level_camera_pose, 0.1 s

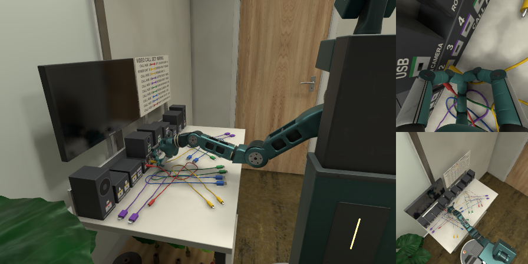R -200 506 947, -57 80 18, 77 60 -24, 0, tips 0 -5 134, 9 5 138, -9 5 138. Base. Camera 535, 0 35 94, 100 1 0
R450626487443580518577560476000t500500500i500500500m500500500 B500500500

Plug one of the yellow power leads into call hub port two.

R448626487442580518576560476006t500512490i479488480m521488480
